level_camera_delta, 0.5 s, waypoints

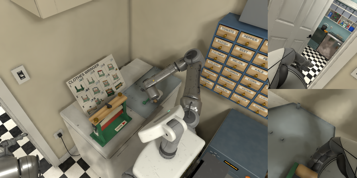R 168 1102 918, -11 99 9, 63 0 77, 37, tips 14 24 134, 25 77 136, 6 77 135, -11 44 71. L -545 748 415, 1 44 90, 100 -7 3, 104, tips 9 10 133, 25 -112 135, 6 -113 135, -11 -113 131. Base. Camera 1124, 1 73 68, 100 -1 0

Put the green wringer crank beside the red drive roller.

R500500500500500500486t501507500i500491499m500492500r500500500 L500500500m500500500 B500500500
